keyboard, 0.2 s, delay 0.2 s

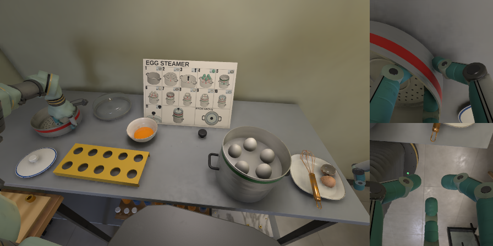R 412 352 149, 0 100 -1, 85 -1 -53, 30, tips 0 -23 146, 20 12 146, -20 12 146. L -534 542 538, -15 99 7, 88 16 -46, 0, tips 0 9 146, 5 -4 145, -5 -5 146. Base. Head 14 44. Camera 569, 0 70 72, 100 0 0

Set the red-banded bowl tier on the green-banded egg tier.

R> e1 L> d18 r22 s7 e2 z33
